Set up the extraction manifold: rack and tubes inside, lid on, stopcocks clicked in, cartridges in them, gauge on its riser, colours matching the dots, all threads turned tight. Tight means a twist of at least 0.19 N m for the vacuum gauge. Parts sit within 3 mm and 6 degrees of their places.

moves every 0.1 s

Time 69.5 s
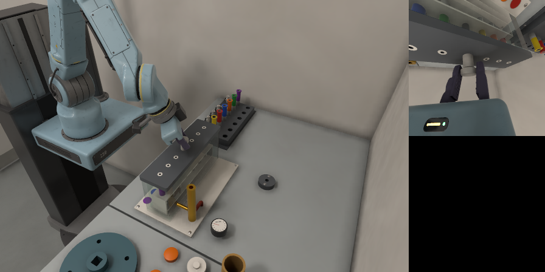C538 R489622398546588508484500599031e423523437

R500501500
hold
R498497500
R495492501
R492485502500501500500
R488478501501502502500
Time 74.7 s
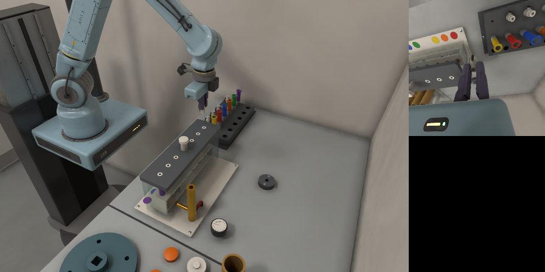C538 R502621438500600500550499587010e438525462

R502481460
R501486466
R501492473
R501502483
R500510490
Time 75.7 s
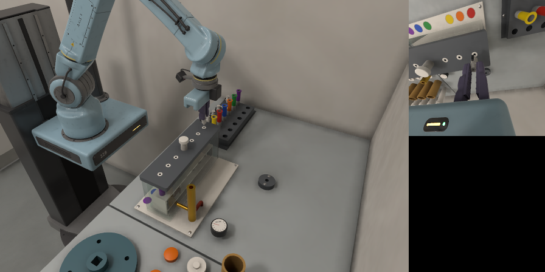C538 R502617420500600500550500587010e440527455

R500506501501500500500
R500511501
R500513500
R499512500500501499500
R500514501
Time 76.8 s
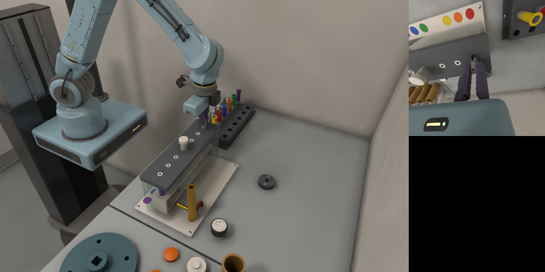C538 R502622420501600500551499586010e441528455

hold
R500498500
hold
hold
R500501500
R500503500500499501510
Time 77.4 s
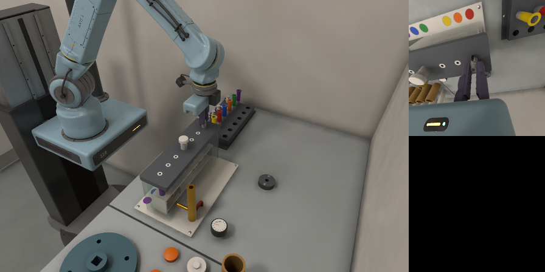C538 R502622420501600501551499586011e441528455

R500502500500499501507
R500500500500500500500
R500500500
R500500500
R501495501
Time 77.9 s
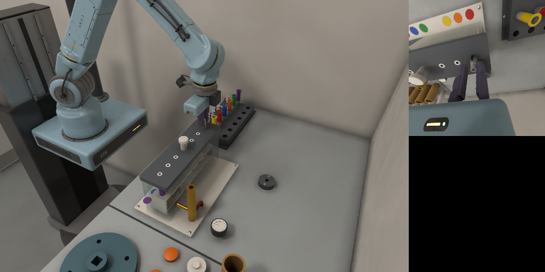C538 R502622420501600501550499586017e442528455

R501489503
R501483507
R501481511
R502492519
R502507528e501499514
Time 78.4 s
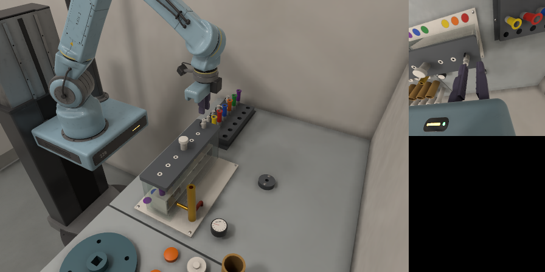C538 R503615427501600501550499587017e438526457

R503517536
R504521542
R504523543500499500500
R504523544
R503522543
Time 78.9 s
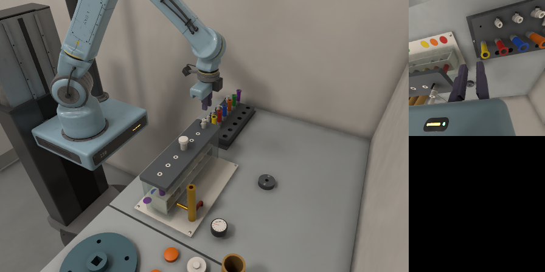C538 R505627450501600500549499587017e441527467

R503523543
R504527538
R503530531
R501529519
R500524508
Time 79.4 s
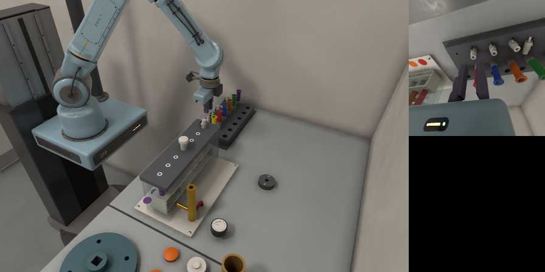C538 R507642466501600500549499587017e449533475

R500513502500500500500
R500504500
hold
hold
hold
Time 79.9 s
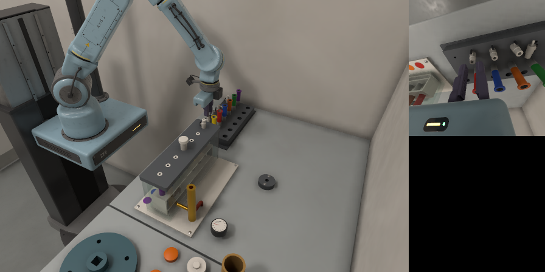C538 R507644466501600500549499587017e451534475

R500506500
R500513500
R500513499
R499509497
R499505497
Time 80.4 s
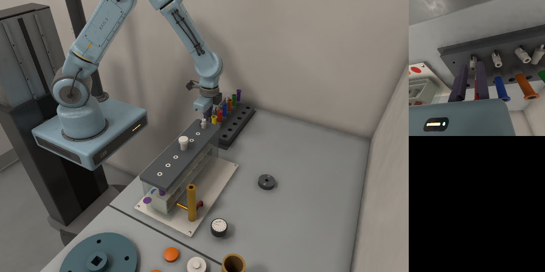C538 R507650465501600500549499587017e454536475

hold
hold
R500500500499500500483
hold
hold
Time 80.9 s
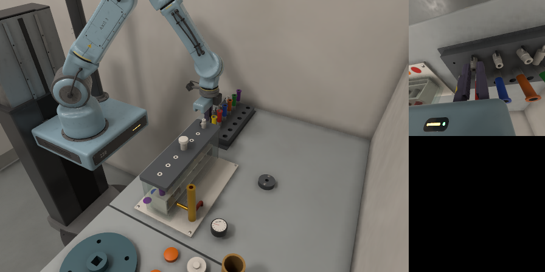C538 R507650465501600500549500587011e454537475

hold
hold
hold
hold
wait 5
R500486499
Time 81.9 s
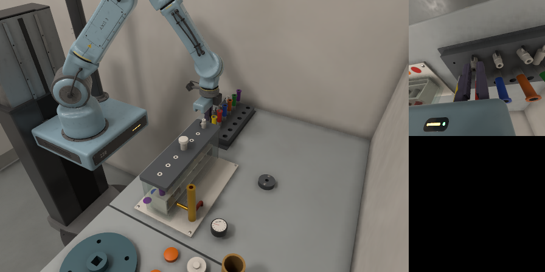C538 R507650465501600499549500587010e454537475

R500471497
R498460490
R497458481
R496462470
R495468462
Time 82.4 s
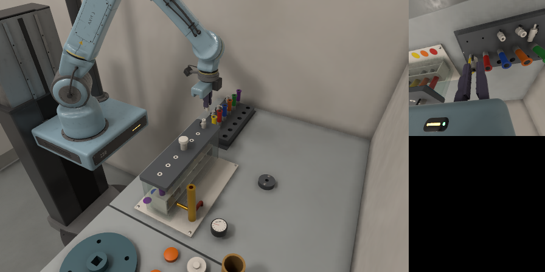C538 R505630457501600500549500587010e443528471

R494474458
R493476457
R493476456
R493477456
R494476455
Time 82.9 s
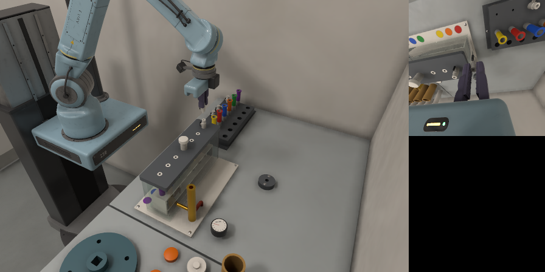C538 R501616433501600500549500587010e436524461

R494479456
R494490458
R494504463e509505489
R497516476
R499521490
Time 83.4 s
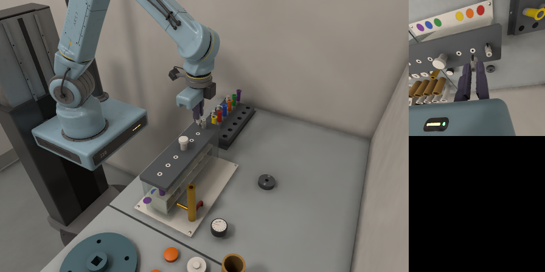C538 R498614413501600500549500587010e438526454

R499514497
hold
hold
R500500501
hold
hold
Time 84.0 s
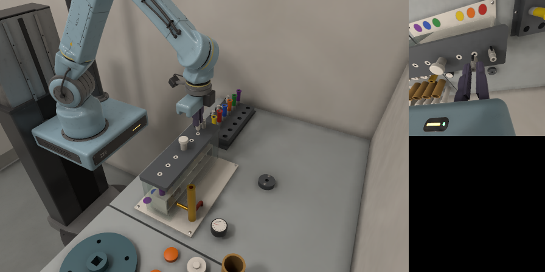C538 R498617412501600499549500587010e439527453

R500506500
R500512500501500500500
R500513500
R500511500
R500511500
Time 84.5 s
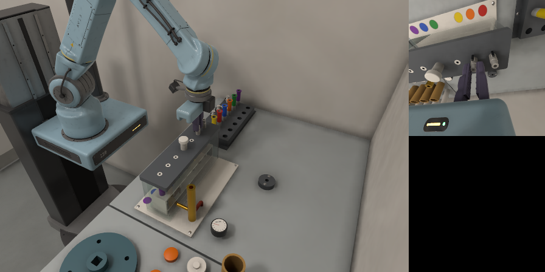C538 R498622412501600500549500587010e441528452

R500513500
hold
R500512500
R500506500
R500499500
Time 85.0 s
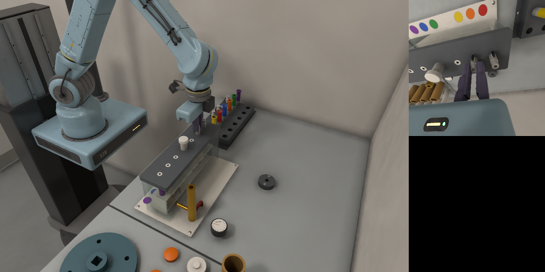C538 R498622412501600500549500587010e441528452

R500497500
hold
hold
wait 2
R500500500
R500501500500500500510
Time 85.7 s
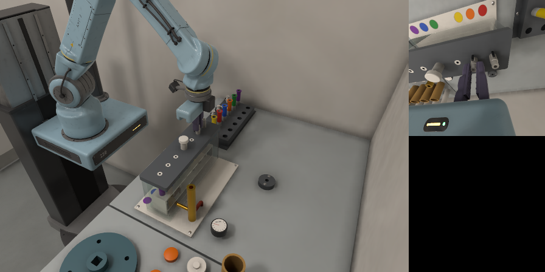C538 R498621412501600500549499587011e441528452

R500501500500500500507
hold
hold
R500500500
R500495502
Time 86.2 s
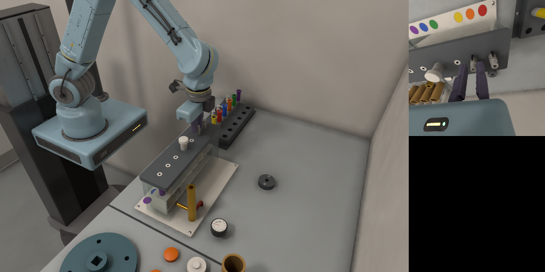C538 R498621412501600500550499587017e441528452

R501488504
R502481508
R503481513
R505492524
R507506534
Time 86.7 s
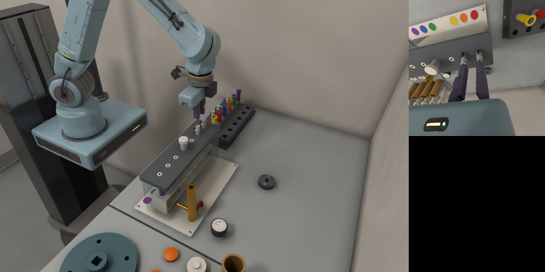C538 R500615421501600500549499587017e437525456

R509515542
R510517545
R510518547
R510518547
R510519548
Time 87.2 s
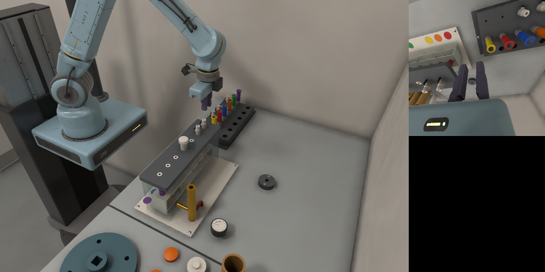C538 R505625446501600500550499587017e440527465

R511518548
R510518548500499500500
R510519547e513511526
R509523543e515514525
R508527536500500500500
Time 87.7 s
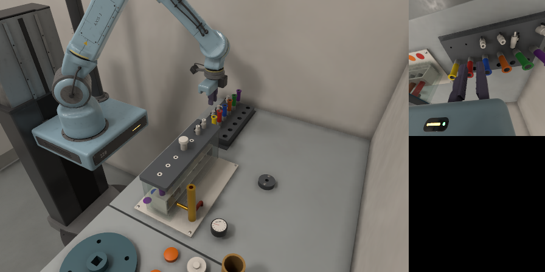C538 R511636471501600500549500587017e448532477

R505528522
R502524510
R500515503
hold
hold
hold
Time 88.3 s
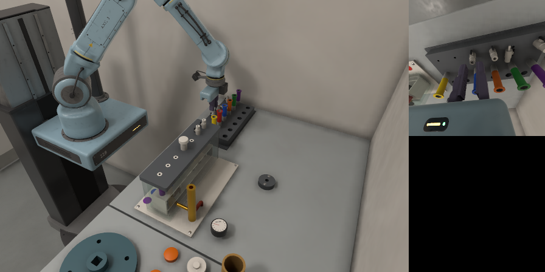C538 R512645475501600500549500587017e453537481

hold
R500506499
R500512499
R500513499
R499509498
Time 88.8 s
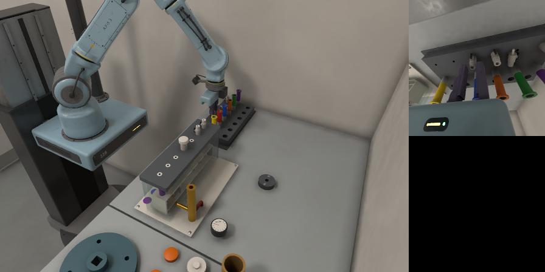C538 R512649475501600500549500587017e455539481

R499505498
R499502499
hold
hold
R500500500500500500483
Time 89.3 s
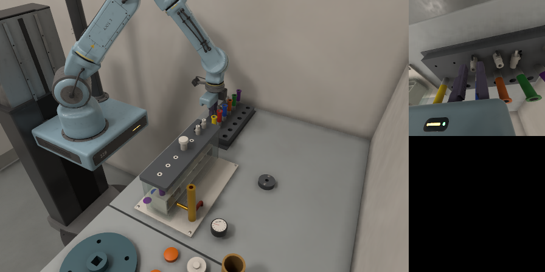C538 R512650474501600500549500587017e456539481

hold
hold
hold
hold
hold
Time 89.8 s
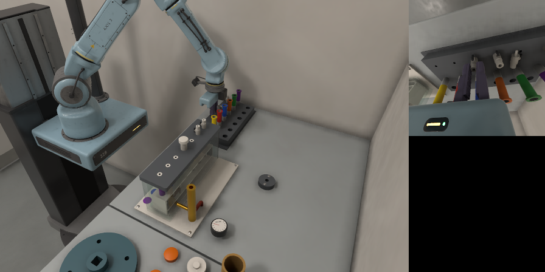C538 R512650474501600500549500587010e456539481

hold
hold
R500485499
R499470495
R495463484
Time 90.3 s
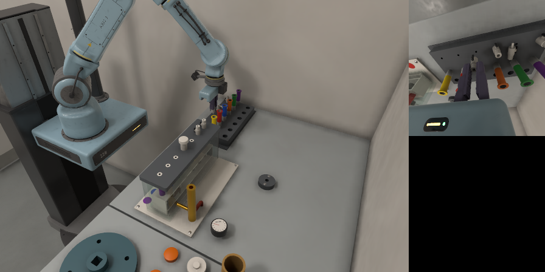C538 R511641473501600500549499587010e452536480

R493463472
R491468461
R489475455
R489479453
R488479453
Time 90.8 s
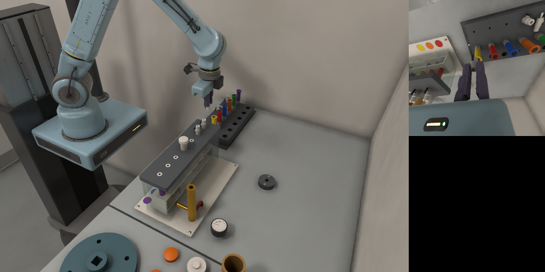C538 R505626450501600500549499587010e442528469

R489479453
R489479453
R488479454
R488478453499501500500
R489478454
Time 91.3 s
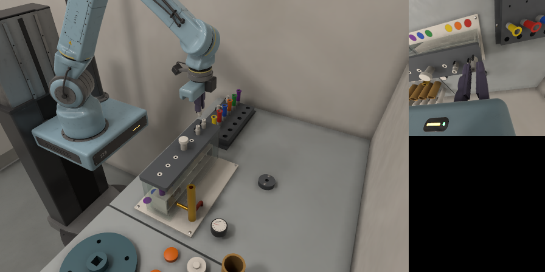C538 R498614424501600500550500587010e435524459

R489481454
R489492456
R490505460
R494516474e512506491
R498522489
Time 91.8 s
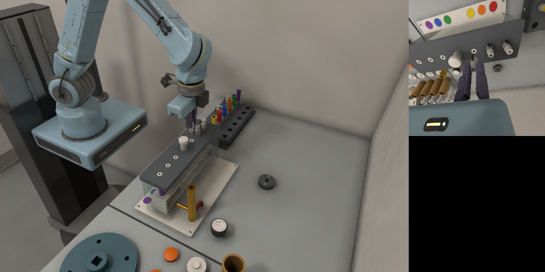C538 R493615405501600500550500587010e436526451

R500515499
hold
hold
hold
R500501500
hold
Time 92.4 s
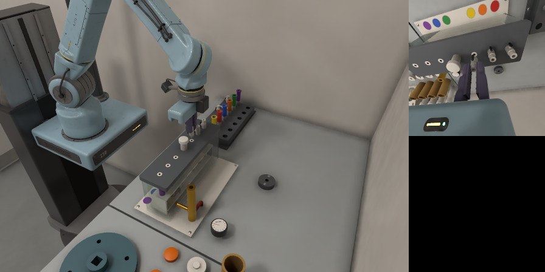C538 R493617405501600499550500587010e438527450

R500500500
hold
R500501500
R500506500
R500511499
R501512499500499499500
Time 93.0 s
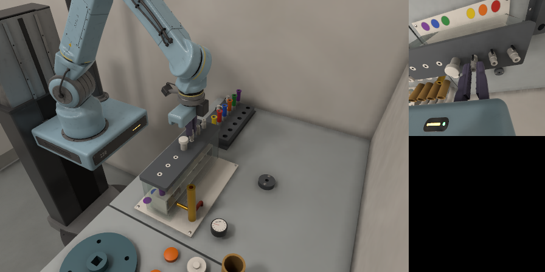C538 R493620404501600499549500587010e439527450

R500512500
R500512500500500500500
R500513500
R500513500
R500512500
R500505500
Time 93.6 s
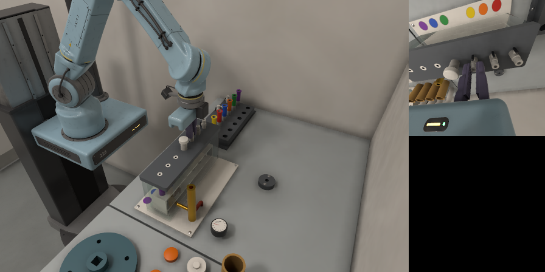C538 R493622405502600499549500587010e440528449

R500498500
R500497500
hold
hold
hold
hold
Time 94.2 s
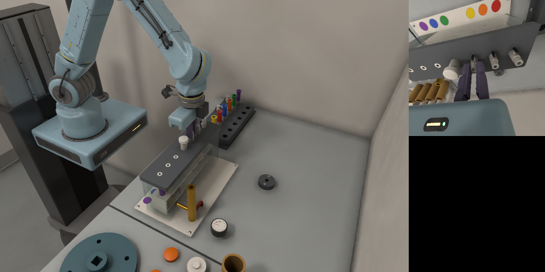C538 R493621405501600500549500587010e440528449

R500500500
R500501500500500500510
R500501500500500500507
hold
hold
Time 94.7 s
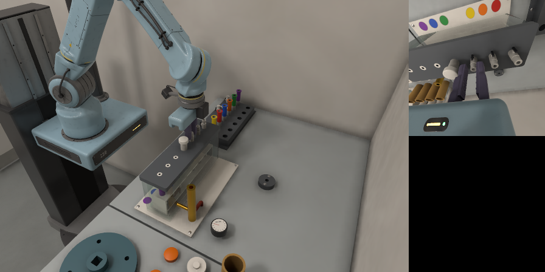C538 R493622405501600500549500587017e440528449

R500499500
R500494501
R501488503
R502482508
R504479513
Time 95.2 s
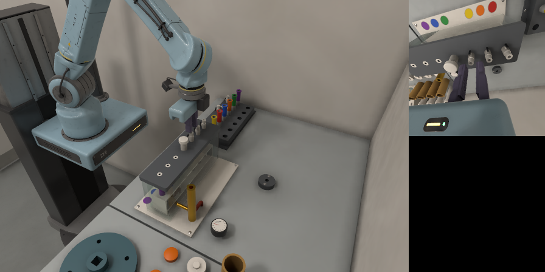C538 R494616407501600500549500587017e437526451

R506488523
R509501532
R512509541
R513511545
R513512548
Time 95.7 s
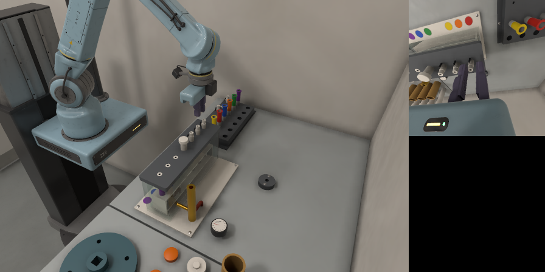C538 R500617427501600500549500587017e437525458

R514512547
R514512547
R513513548
R513512547500500501500
R513512546e511508523
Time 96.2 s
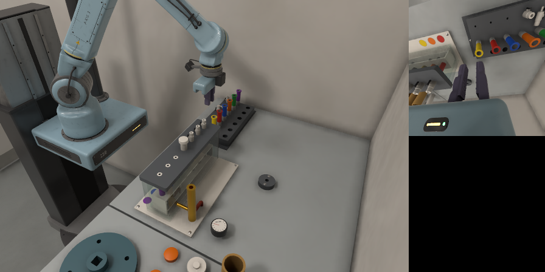C538 R508624453500600499549500587017e441527468

R514512548
R514512548
R513513545
R512516544
R510524537
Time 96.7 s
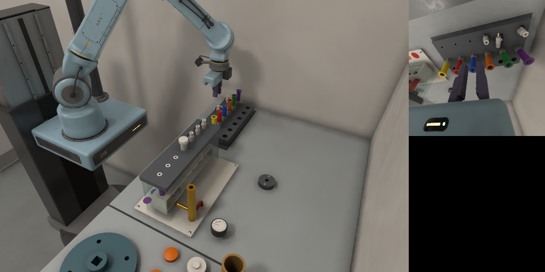C538 R515632479500600499549500587017e448533480

R508531527
R505531516
R502525507
R500514501
hold
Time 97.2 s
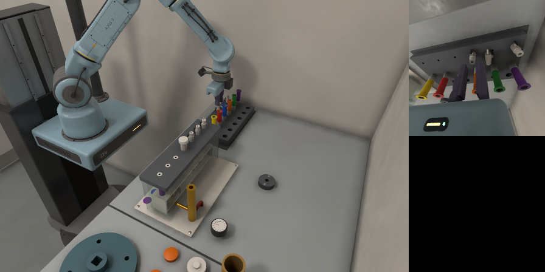C538 R517645484500600500549500587017e456540486

hold
hold
hold
R500506500
R500512500
R499513499
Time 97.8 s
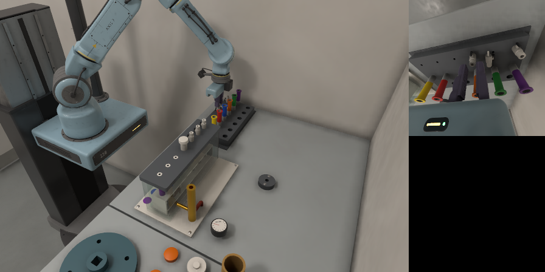C538 R517647484500600500549500587017e457541486

R499509498
R499505498
hold
hold
R500500500500500500483
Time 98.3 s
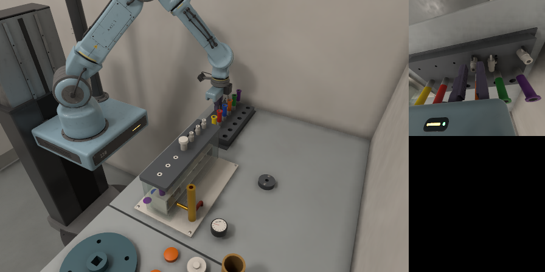C538 R517650484500600500549500587017e458542486

hold
hold
hold
hold
hold
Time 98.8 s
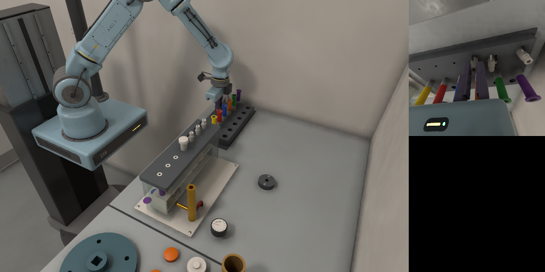C538 R517650484500600500549500587010e458542486

hold
hold
R500485499
R499470497
R496459490
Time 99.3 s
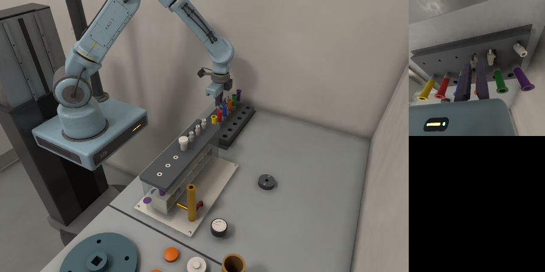C538 R517643483501600500549500587010e455539485

R495458482
R491462471
R487471462
R486479456
R485485453
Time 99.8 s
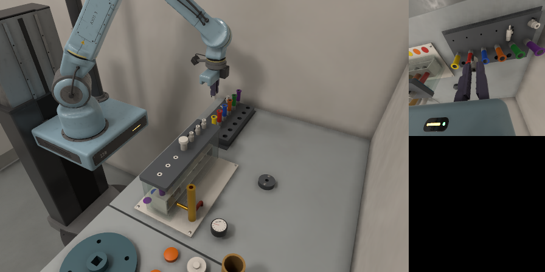C538 R512626469501600500549500587010e443529474

R484488452
R484488453e488492484
R484488452
R484488453
R485488452
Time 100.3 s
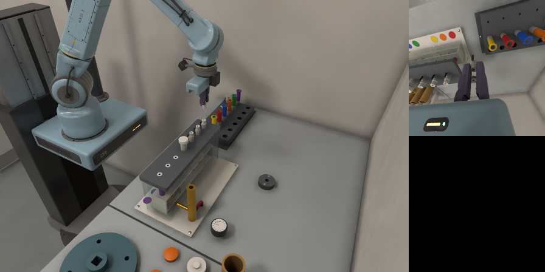C538 R502618440500600500549500587010e436525464

R485488452
R485488453
R484488453
R484488453
R485488452500501500500
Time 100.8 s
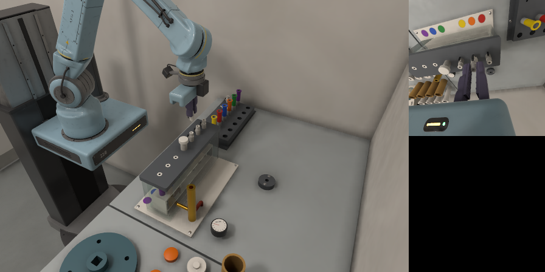C538 R493611414500600500549500587010e432523455

R485488452
R484491453
R486502458
R488515464
R493523477
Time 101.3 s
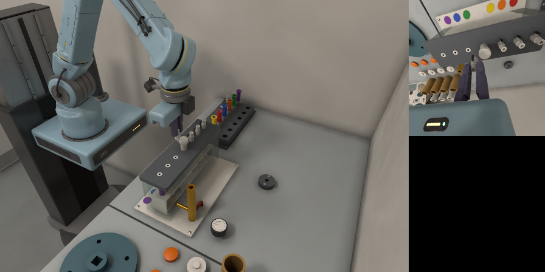C538 R484611390500600500550500587010e434526444

R496523491
R499514499
hold
R500500500
hold
hold
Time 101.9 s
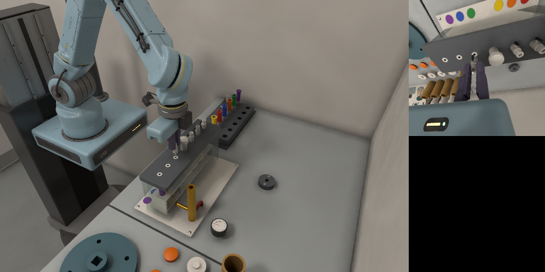C538 R483617387500600500550500587010e437527442

R500506500e505502501
R500512500e507504500
R500513500
R500511500
R500512500
